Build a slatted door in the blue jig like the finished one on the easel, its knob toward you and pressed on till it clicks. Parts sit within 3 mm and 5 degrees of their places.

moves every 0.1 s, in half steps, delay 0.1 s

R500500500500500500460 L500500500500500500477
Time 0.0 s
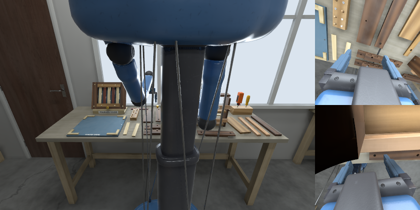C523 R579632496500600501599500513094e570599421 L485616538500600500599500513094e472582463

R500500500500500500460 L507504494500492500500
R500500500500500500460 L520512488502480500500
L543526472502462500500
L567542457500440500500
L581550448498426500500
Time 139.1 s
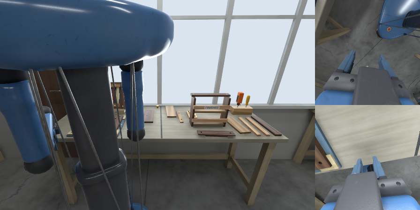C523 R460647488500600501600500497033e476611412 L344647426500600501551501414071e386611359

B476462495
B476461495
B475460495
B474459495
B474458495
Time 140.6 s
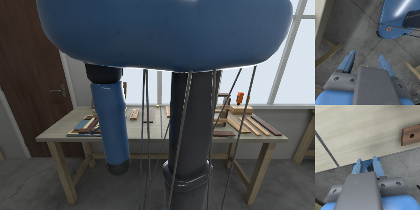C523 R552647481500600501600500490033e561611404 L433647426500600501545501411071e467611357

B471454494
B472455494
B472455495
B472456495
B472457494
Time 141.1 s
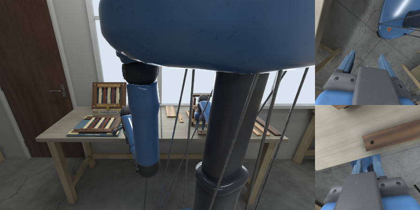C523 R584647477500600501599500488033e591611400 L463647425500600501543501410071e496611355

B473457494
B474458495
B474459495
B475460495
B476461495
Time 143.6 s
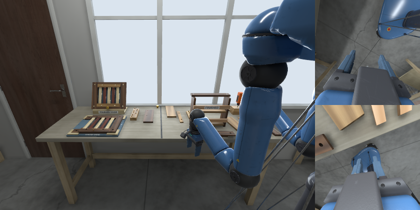C523 R679647461500600501598500482033e681611384 L555647417500600501537501407071e583611345

B505498500
B510496500
B515494500
B521492500
L501500504 B526490500
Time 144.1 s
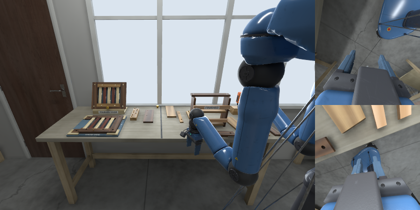C523 R678646463500600502598500482033e681611388 L555647420500600501537501407071e583611349

B530489500
B532487500
B535486500
B538486500
B540485500
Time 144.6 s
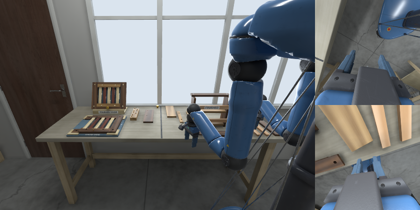C523 R679646483500600501598500482033e681611406 L555647439500600501537501407071e583611367

B541484500
B541484500
B541485500
B540485500
B539485500
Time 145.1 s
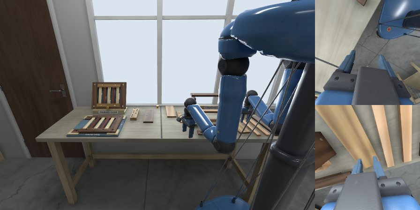C523 R678647507500600501598500482033e680611430 L555647463500600501537501407071e583611391

B536486500
B533488500
B529489500
B526490500
B521492500
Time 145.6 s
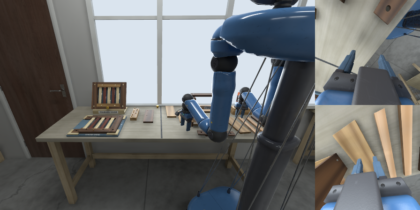C523 R678647528500600501598500482033e680611450 L555647484500600501537501407071e583611412

B516494500
B511496500
B506498500
hold
hold
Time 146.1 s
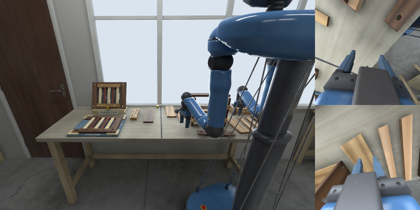C523 R678647536500600501598500482033e680611459 L554647493500600501537501407071e583611421

R499496515502506500511 L512496491
R496496538502514500500 L530492485502500500500
R492494569502524500500 L553490479502504502500
R490492596502534502500 L573490476502510500500
R488490609500540502500 L588494481500518500500
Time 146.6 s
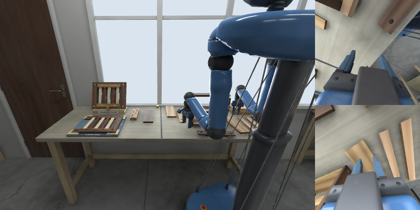C523 R677646544500600502596500472034e680612467 L561645489499600502536502407071e584610415

R487490611498542500500 L596498488500524498500
R485488614500544498500 L601500493500530498500
R486488616500544500500 L600502497500532498500
R489490613500544500500 L598502500500532498500
R496492605502548498500 L592502501500528498500
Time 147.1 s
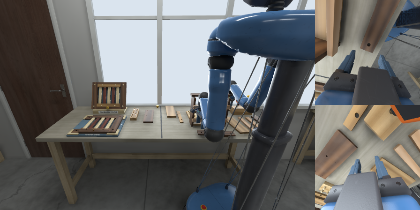C523 R673643571501600501580500439044e678607498 L584644486499600502516502401071e577609409

R511496588505556493500 L569502499500522498500
R525502570508564488500 L543500499500514498500
R538508553507570486500 L522500499500508498500
R543512540507568484500
R536520527505554487500
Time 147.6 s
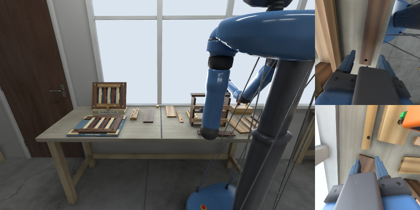C523 R676643597509600501531498405044e676597518 L602645487500600502495502400071e574610415

R522524518504536491500
R510522510503518495500
R503514503
R502508498
hold
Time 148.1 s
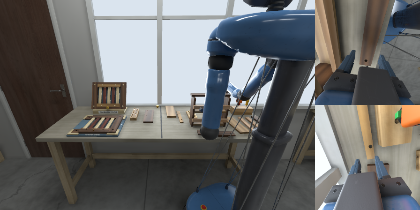C523 R682649602517599500502500400044e677594522 L603645487501600502495502400071e574610415

hold
hold
hold
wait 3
L500500502
hold
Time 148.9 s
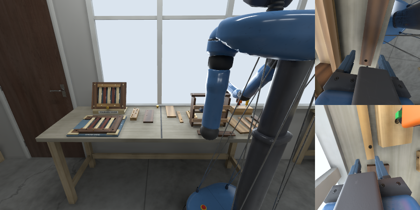C523 R682649602517599501502500400044e677594522 L603645487501600502495502400071e574610415

hold
hold
R503510495
R508524490500502500500
R512538487
R510544490500502498500
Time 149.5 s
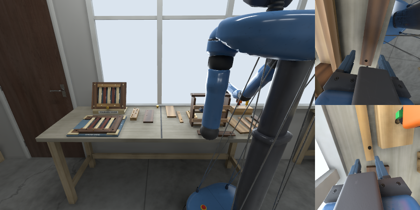C523 R683652601517599500502500400044e677595521 L603645487501600502495502400071e574610415

R507542492
R502536498500500500500
R500526500
R500518500
hold
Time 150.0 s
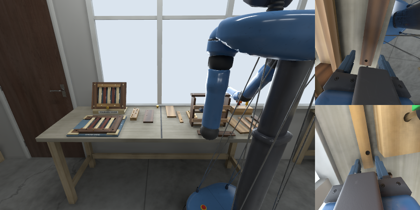C523 R684662600518598500501500400044e678595520 L603645487501600502495502400071e574610415

hold
hold
hold
R500500500500500500460
R500500500500500500460
R500500500500500500460
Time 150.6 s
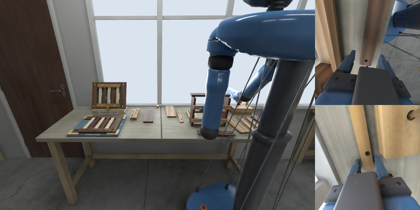C523 R684663599518598500501500400042e678595520 L603645487501600502495502400071e574610415

R500500500500500500465
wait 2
R500498500
R500488500 L501502496498500500500
R500476500 L503506493497498503500
R500450500 L504512491
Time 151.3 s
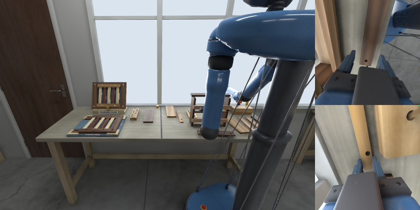C523 R684662600517598500501500400031e678595520 L603645487501600502495502400071e574610415

R502428498 L503518493498500500500
R502432498 L501518496
R500452500 L500512498
R500474502
hold
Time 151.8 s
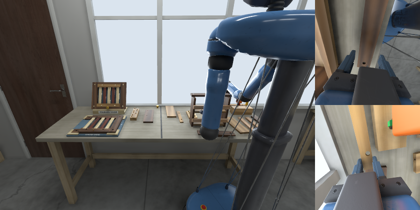C523 R684647599517598500501500400031e678596520 L603649485500600500496500400071e573610414

R500500500 L500500500
hold
hold
L498510500
L497524503
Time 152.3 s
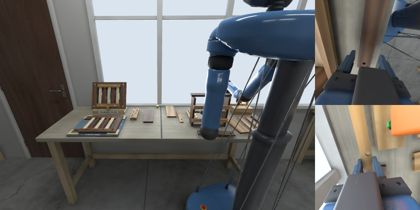C523 R684646600517598500501500400031e678595520 L603650486500600500496500400071e573610414

L497536503
L497544503
L498544502
L500538500
L500526500
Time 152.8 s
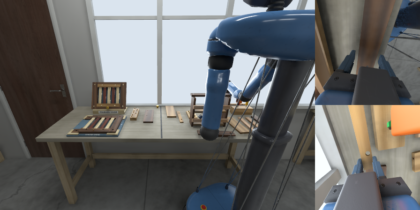C523 R684646600517598500501500400031e678595520 L603660486500600500496500400071e573610413

L500516500
hold
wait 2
L500500500500500500460
L500500500500500500460
L500498500500500500460
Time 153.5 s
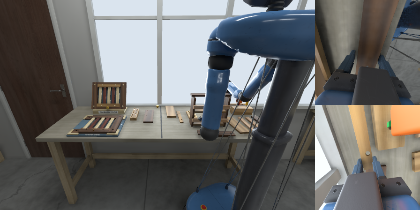C523 R684646600517598500501500400031e678595520 L603664486500600500496500400071e573610412

hold
L500500500500500500460
L500500500500500500460
L500500500500500500490
L500500500502500500490
R502490502 L500494500502500500490
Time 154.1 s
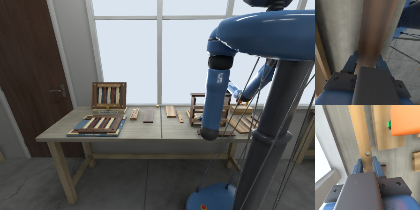C523 R684646600517598500501500400031e678595520 L602663486500600500496500400056e573610412

R508474507 L500486498500500500500
R515448515500498500500 L500464498
R524420526 L496436501
R529400533502496500500 L478426501500498500500
R533394532 L451434500500496500500
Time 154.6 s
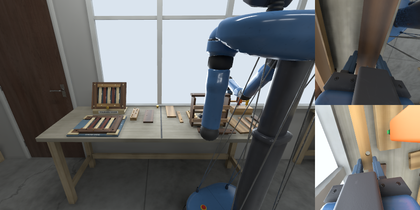C523 R687636603517598500502500400031e679592524 L602656486500600500495500400056e573610413

R544398523510498498500 L422454500500494500500
R557408508524496497500 L396476500500490500500
R575420488532496495500 L382490501502490502500
R590430473531496491500 L379492499503490503500
R596436463524496489500 L379492499505490503500
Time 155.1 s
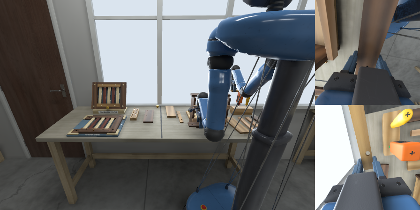C523 R702610607519597516506516401031e685590527 L579645486501600501502501400056e579609409

R600438460520496488500 L378492502505490503500
R598440461517496486500 L376492504503488505500
R596440461515498485500 L374492504503488505500
R586452453511500485500 L374494502503490505500
R569472438510502488500 L376494502503490505500
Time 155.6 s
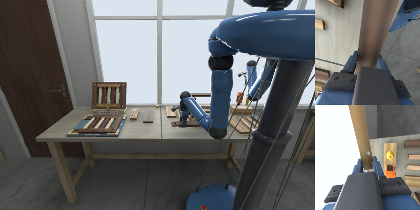C523 R729593597528589536512534407031e695594519 L546643486498600505512505401056e586611419

R543500423507504492500 L380492503501488506500
R517530406502508498500 L385492506501488504500
R500550396498510500500 L409494524500482502500
R492558395494510501500 L449498548500472498500
R480562404491508504500 L492502575499462496500
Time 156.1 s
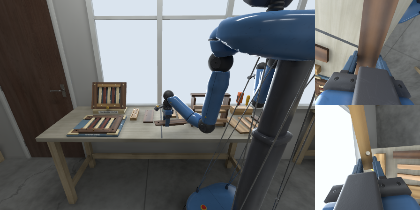C523 R739594578534585539511538408031e696603503 L518641487494600506522507403056e574611434

R460568419489506506500 L529504596501454494500
R441574435488504511500 L548506608498450492500
R423578447484502514500 L552506612496448491500
R413578455483500514500 L550506610496448493500
R409578456483498514500 L550506610499448496500
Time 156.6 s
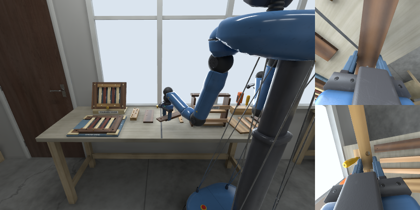C523 R729612555531590530503530405031e685611480 L521642511497600502559503419056e565608450

R410578454482498512500 L550504610500448498500
R412576453480500510500 L550504610502448498500
R417574454478500511500 L550504608502448500500
R419572458479500509500 L549504606502450500500
R431560466483500506500 L540504590502460500500
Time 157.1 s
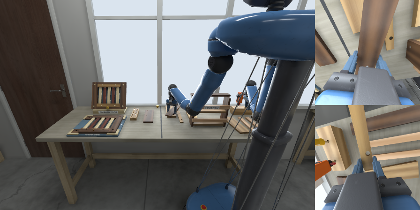C523 R702635541520597510501510401031e679611463 L535644544500600499593500462056e563600471

R452542476486500503500 L527502562502472500500
R474522485 L515500534502484500500
R490506492 L505498513
R497500497
L500498498502500500500
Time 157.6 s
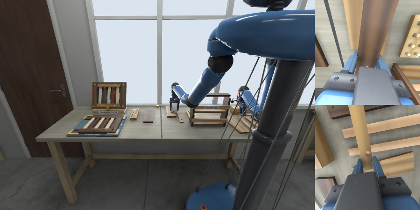C523 R691645535518598500501500400031e680611458 L541645559500600499599500485056e564593483

hold
hold
hold
hold
R500498502
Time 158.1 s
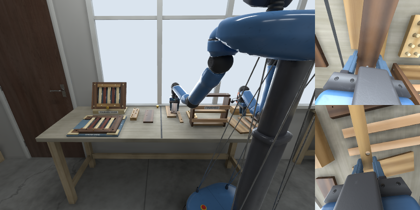C523 R691645535518598501501500400031e680611458 L541645559500600500599500485056e564593482

hold
hold
hold
B498501500
B490504500
B479508500
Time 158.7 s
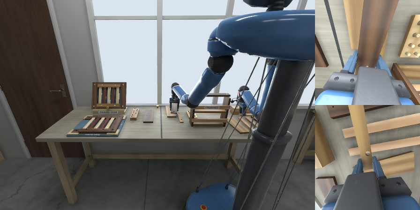C523 R691645535518598500501500400031e680611458 L541645558500600500599500485056e564593482

R501496494500500500500 L501494494 B468512500
B459516500
B450519500
B445521500
B442522500
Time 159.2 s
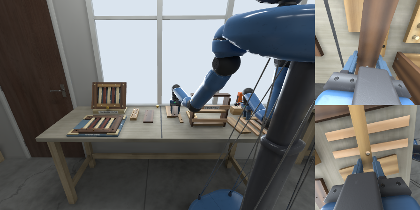C523 R691646515518598500501500400031e680611439 L541645539500600499599500485056e564593462

B440523500
B440522500
B443521500
B448520500
B454518500
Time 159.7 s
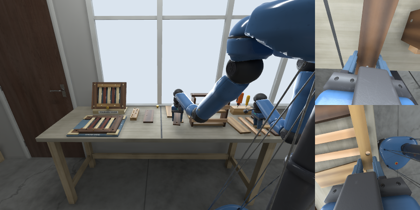C523 R692645480518598500501500400031e680611404 L542645504500600500599500485056e564593427

B462515500
B471511500
B482507500
B493503500
B500503500
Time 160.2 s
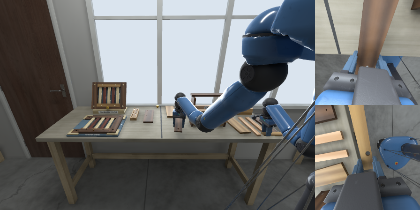C523 R692645459518598501501501400031e680611383 L542645482500600500599500485056e564593407

B505506501
R498500502 B508512502
B510518503
B512524503
B515530504
